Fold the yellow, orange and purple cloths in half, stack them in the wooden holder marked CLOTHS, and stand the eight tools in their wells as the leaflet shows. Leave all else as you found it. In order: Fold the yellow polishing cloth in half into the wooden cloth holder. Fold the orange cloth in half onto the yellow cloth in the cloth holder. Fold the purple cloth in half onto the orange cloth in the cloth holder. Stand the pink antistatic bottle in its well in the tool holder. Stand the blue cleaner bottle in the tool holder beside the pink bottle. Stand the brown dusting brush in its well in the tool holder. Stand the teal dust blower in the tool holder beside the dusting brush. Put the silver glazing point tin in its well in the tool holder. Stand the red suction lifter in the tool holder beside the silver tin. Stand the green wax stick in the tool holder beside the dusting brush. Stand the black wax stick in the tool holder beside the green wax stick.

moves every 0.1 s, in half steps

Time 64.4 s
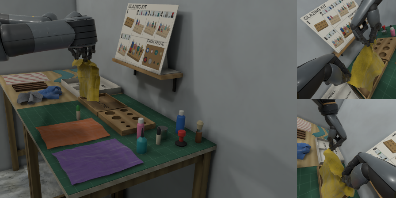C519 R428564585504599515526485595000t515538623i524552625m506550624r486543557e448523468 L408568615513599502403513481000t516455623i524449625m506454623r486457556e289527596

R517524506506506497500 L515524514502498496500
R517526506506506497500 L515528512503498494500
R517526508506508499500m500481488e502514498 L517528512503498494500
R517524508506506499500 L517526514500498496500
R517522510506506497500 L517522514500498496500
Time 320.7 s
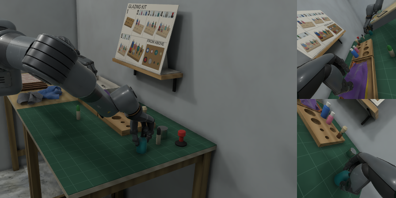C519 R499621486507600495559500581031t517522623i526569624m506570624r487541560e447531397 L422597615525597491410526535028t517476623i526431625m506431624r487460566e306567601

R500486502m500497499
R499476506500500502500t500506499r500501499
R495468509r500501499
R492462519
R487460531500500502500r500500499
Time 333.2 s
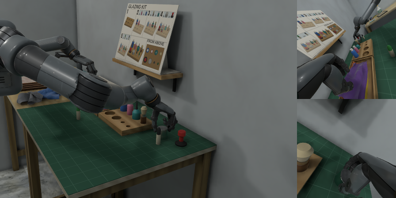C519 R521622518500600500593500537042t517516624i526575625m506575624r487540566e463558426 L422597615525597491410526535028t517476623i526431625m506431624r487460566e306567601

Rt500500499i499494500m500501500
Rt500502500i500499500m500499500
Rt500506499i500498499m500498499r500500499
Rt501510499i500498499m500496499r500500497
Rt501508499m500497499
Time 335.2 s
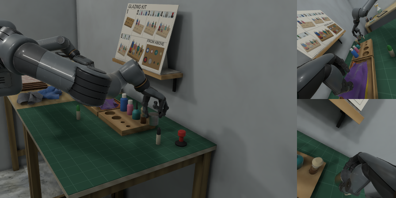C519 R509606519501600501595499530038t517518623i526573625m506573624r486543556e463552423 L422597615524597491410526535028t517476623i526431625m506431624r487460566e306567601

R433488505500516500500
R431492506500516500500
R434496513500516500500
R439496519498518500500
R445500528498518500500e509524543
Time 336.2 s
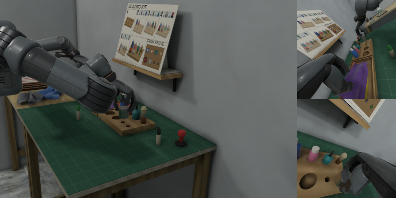C519 R477606534502600500600498499038t517518623i526572625m506573625r486543556e465565444 L422597615524597491410526535028t517476623i526431625m506431624r487460566e306567601

R462510556500512500500
R465510559500512500500
R472514557500508500500
R480516552500506500500e490506557
R490518539
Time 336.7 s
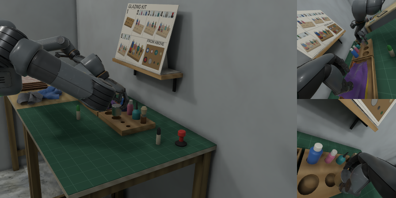C519 R469610549501600499599498490038t517518623i526572625m506573625r486543556e461570463 L422597615524597491410526535028t517476623i526431625m506431624r487460566e306567601

R495520526
R500518514502500500500
R501512508
R500508502
R500504500
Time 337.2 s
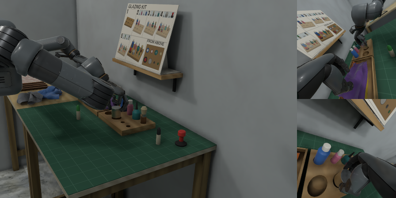C519 R468614553501600500599499489038t517518623i526572625m506573625r486543556e460571467 L422597615524597491410526535028t517476623i526431625m506431624r487460566e306567601

hold
R500500500
hold
hold
R500502500
R502504500
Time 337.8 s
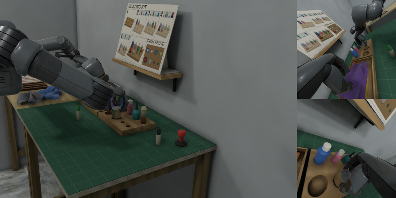C519 R468615553501600500599499489038t517518623i526572625m506573625r486543556e460571467 L422597615525597491410526535028t517476623i526431625m506431624r487460566e306567601

R502504500
R500504500
R498506500
R500508498
R500508498
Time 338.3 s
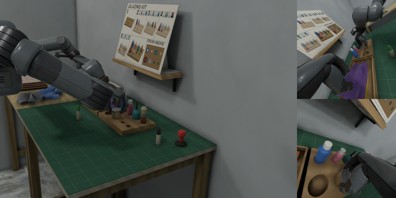C519 R469617553501600500599499489038t517518623i526572625m506573625r486543556e460572466 L422597615525597491410526535028t517476623i526431625m506431624r487460566e306567601

R500510500
R500512500
R500512500
R500510500
R500508500
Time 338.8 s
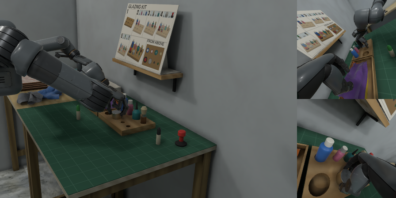C519 R469620553501600500599499489038t517518623i526572625m506573625r486543556e459573466 L422597615525597491410526535028t517476623i526431625m506431624r487460566e306567601

R500506500
R500504500
R498504498
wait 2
Rt501508500i500496500m500496499
R498504500t500503500i500499500m500498500
Rt500499500i500501500m500501500
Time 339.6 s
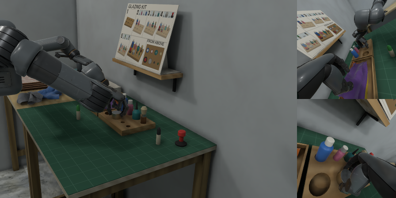C519 R468621553502600500599498489039t517518624i526573625m506574625r486543556e459573466 L422596615525597491410526535028t517476623i526431625m506431624r487460566e306567601

R496504500t500499500i500501500m500501500
Rt500498500i500502500m500502500
R496502500t500498500i500502500m500502500
R498494500t500494500i501507500m500507500r500499502
R498486500t500495500r500499505
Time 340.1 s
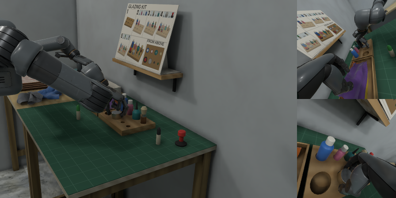C519 R468620553501600500599499489049t517513623i526578625m506579625r487542557e458573466 L422597615525597491410526535028t517476623i526431625m506431624r487460566e306567601

R500476498t500497500r500497506
R500466498i500502500r500498507e510486499
R499454492500498500500r500499505e515480496
R500446484500494502500r500500504
R508448469500488502500
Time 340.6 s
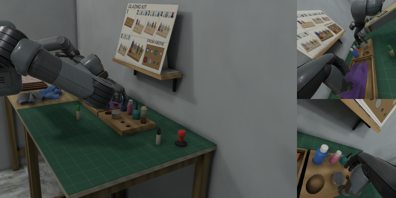C519 R468609551501600500600499493054t516511623i527582625m506582625r487540566e461570465 L422597615525597491410526535028t517476623i526431625m506431624r487460566e306567601

R519456456500482502500
R532468447500478502500
R541476440500476502500
R547484437500476500500e510462409
R551488435500474500500
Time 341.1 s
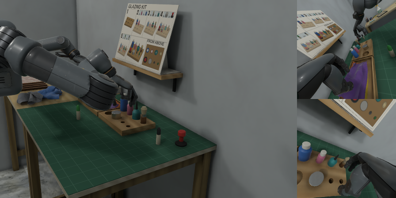C519 R478602535500600500599500514054t516511623i527582625m506582625r487540566e466563444 L422597615525597491410526535028t517476623i526431625m506431624r487460566e306567601

R551492437500474500500
R551496441500474500500
R552498447500474500500
R556500452500474500500
R559502456500474500500
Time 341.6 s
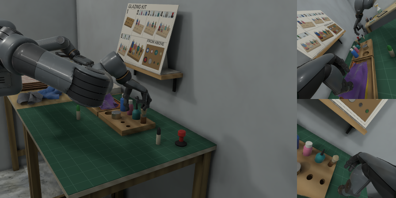C519 R493601521500600500592500539054t516511623i527582625m506582625r487540566e463552421 L422597615525597491410526535028t517476623i526431625m506431624r487460566e306567601

R563502461500474500500
R566502463500474500500e488458464
R568502467502474500500e491464475
R568502469502474500500
R568504471500476500500
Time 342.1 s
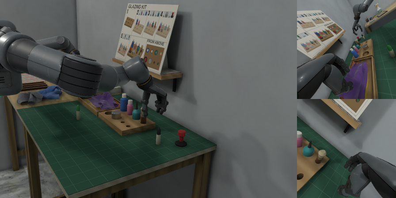C519 R511601512500600500580500560054t516511623i527582625m506582625r487540566e460543412 L422596615525597491410526535028t517476623i526431625m506431624r487460566e306567601

R572506472500476500500
R573508474500476500500
R577512478500476498500
R572518482500478498500
R562520485500482500500
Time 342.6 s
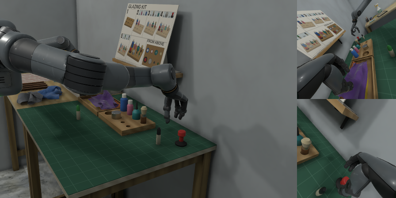C519 R531605506500600500565500576054t516511623i527582625m506582625r487540566e462542416 L422597615525597491410526535028t517476623i526431625m506431624r487460566e306567601

R551522490500486500500
R537526494500490498500
R523528494500494498500
R512522497500496500500
R506514499
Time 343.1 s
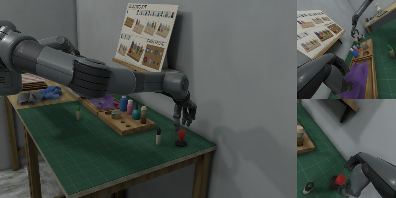C519 R539611505499600500559500581054t516511623i527582625m506582625r487540566e464547421 L422597615524597491410526535028t517476623i526431625m506431624r487460566e306567601

R504508500
hold
R500502500
hold
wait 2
R498506498
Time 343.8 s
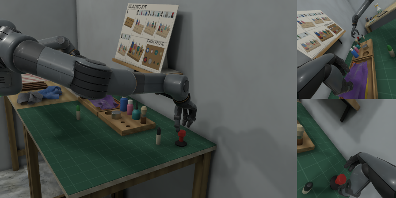C519 R539612505500600500559500581054t516511623i527582625m506582625r487540566e464547422 L422597615525597491410526535028t517476623i526431625m506431624r487460566e306567601

R496514498
R498520498
R500522500
R498520500
R498516500
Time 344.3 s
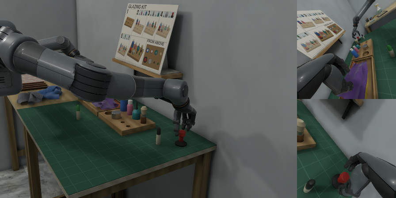C519 R539617504500600500559500581054t516511623i527582625m506582625r487540566e464549422 L422597615525597491410526535028t517476623i526431625m506431624r487460566e306567601

R500510498
hold
hold
hold
Rt500505500i500495500m500495500
hold
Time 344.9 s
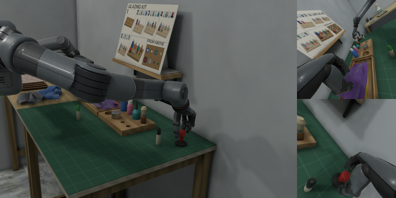C519 R539618504500600500559500581050t517513623i527579625m506580625r487540566e464550423 L422597615525597491410526535028t517476623i526431625m506431624r487460566e306567601

Rt500505500i500495500m500495500
Rt500504500i499495500m500495500
Rt500504500i499494500m500495500
Rt500504500i499494500m500495500
Rt500504500i499494500m500495500
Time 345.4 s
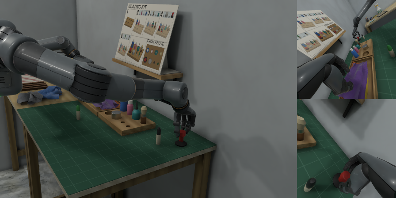C519 R539618504500600500559500581035t517519623i526571625m506572625r487540566e464550423 L422597615525597491410526535028t517476623i526431625m506431624r487460566e306567601

Rt500504500i499494500m500495500
Rt500504500i499494500m500495500
Rt500504500i499494500m500494500
Rt500504500i499493500m500494500
Rt500501500i500498500m500499500
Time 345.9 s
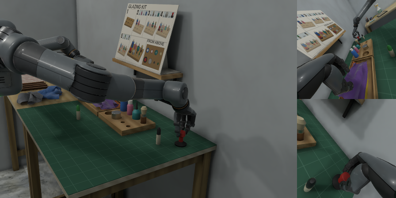C519 R539618504500600500559500581026t516522624i525564626m506565625r487540566e464550423 L422597615525597491410526535028t517476623i526431625m506431624r487460566e306567601

Rt501505499i500497499m500499499
Rt501510498i500496498m500497498r500500497
R500500500t501511498m500496498
Rt501511498i499494498m500495498r500500497
Rr500500497
Rr500500497
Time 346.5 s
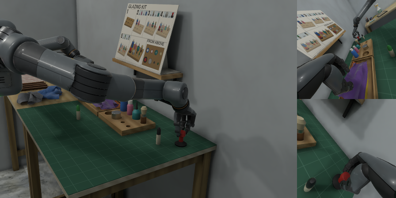C519 R539618504500600500559500581024t517524624i525564625m506565624r487540563e464550423 L422597615525597491410526535028t517476623i526431625m506431624r487460566e306567601

Rr500500497
R500498500
R500492500r500501497
R500484500
R498474502
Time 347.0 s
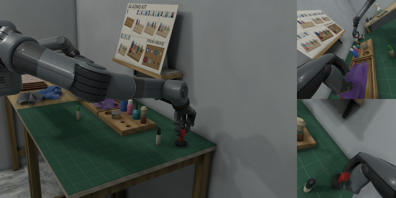C519 R539617504500600500559500581024t517524624i525564625m506565624r487541558e464549422 L422597615524597491410526535028t517476623i526431625m506431624r487460566e306567601

R496466504r500501498
R494458503
R487450509498498500500e499472490
R476440515e499466488
R463442522500496500500
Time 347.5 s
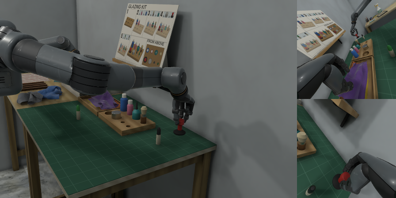C519 R536604506500600500559500581024t517524624i525564625m506565624r487542557e464543420 L422597615524597491410526535028t517476623i526431625m506431624r487460566e306567601

R451450529500494500500
R444464530500494500500
R441482528500492500500
R435494525500492500500
R429496524502490502500
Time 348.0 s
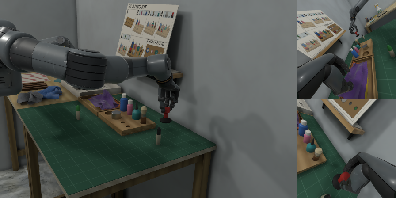C519 R520596514501600499553500585024t517524624i525564625m506565624r487542557e462539416 L422597615524597491410526535028t517476623i526431625m506431624r487460566e306567601

R425496526502488502500
R424498528500488500500
R426498530500488500500
R430500530500486500500
R430502532500486500500
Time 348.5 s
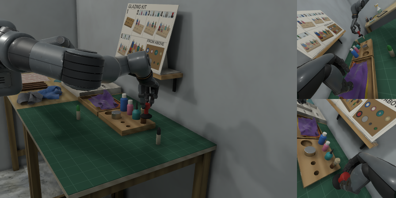C519 R500596521501600500543500590024t517524624i525564625m506565624r487542557e461540414 L422597615524597491410526535028t517476623i526431625m506431624r487460566e306567601

R430506532500486502500
R428508534500486502500e507510513
R430510536500486502500e508510515
R433508541502486500500
R439510545502486500500
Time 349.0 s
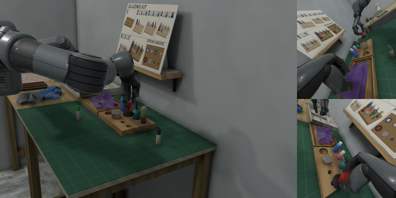C519 R481598531500600500531500595024t517524624i525564625m506565624r487542557e463543418 L422597615525597491410526535028t517476623i526431625m506431624r487460566e306567601

R446510550500486500500
R452508555500486500500
R457506562500486500500
R457504564500488500500
R456504566500488500500
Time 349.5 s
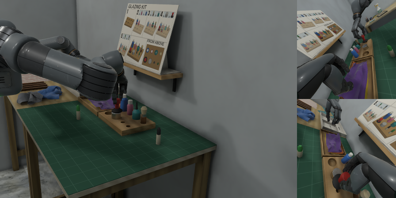C519 R468601546500600500519500598024t517524624i525564625m506565624r487542557e467552432 L422597615524597491410526535028t517476623i526431625m506431624r487460566e306567601

R456506566502488500500
R461508562502490500500
R465512559500490500500
R476518554500492500500
R489524545500494500500
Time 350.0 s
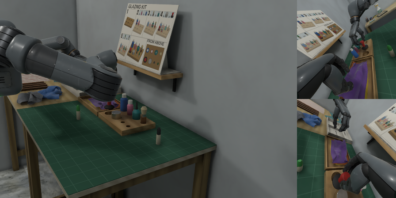C519 R458604562500600500509500600024t517524624i525564625m506565624r487542557e468558449 L422597615524597491410526535028t517476623i526431625m506431624r487460566e306567601

R498528534502496500500
R502528518502498500500e498506518
R504524504e499504506
R504514500
R502510500
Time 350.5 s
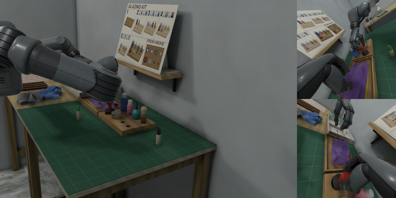C519 R458610567500600500507500600024t517524624i525564625m506565624r487542557e467560454 L422597615524597491410526535028t517476623i526431625m506431624r487460566e306567601

R500506500
R500504500
hold
hold
hold
R500502500
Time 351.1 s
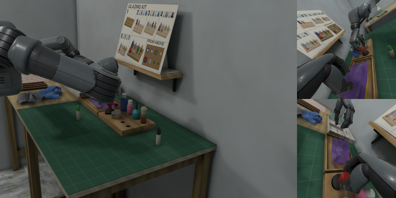C519 R458611568500600500507500600024t517524624i525564625m506565624r487542557e467561454 L422597615525597491410526535028t517476623i526431625m506431624r487460566e306567601

R500506498
R500508498
R500506500
R500508500
R500510500
